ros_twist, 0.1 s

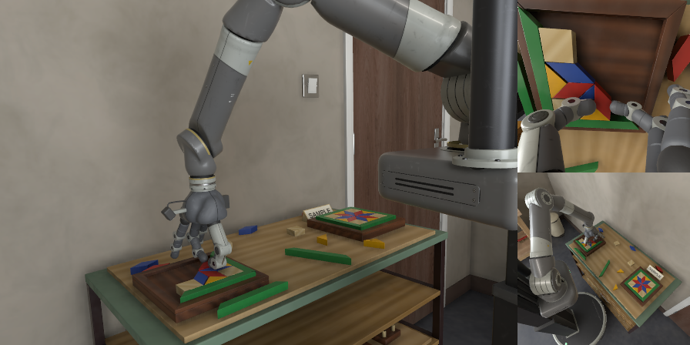R 428 421 854, 0 0 -100, 97 26 0, 21, tips 0 -24 158, 30 111 167, 0 20 160, -30 111 167. Base. Camera -400 635 1182, 91 -39 -14, -40 -92 -5

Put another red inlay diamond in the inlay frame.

twist: {linear: {x: 0.000, y: 0.000, z: 0.000}, angular: {x: 0.00, y: 0.00, z: 0.00}}
gripper: {position: 0.017}
thumb: {thumb_x: 0.000, thumb_y: -0.012, thumb_z: -0.003}
index: {index_x: 0.000, index_y: 0.000, index_z: 0.000}
middle: {middle_x: 0.000, middle_y: 0.014, middle_z: 0.013}
ring: {ring_x: 0.000, ring_y: 0.000, ring_z: 0.000}
cmd_vel: {linear: {x: 0.000, y: 0.000}, angular: {z: 0.00}}
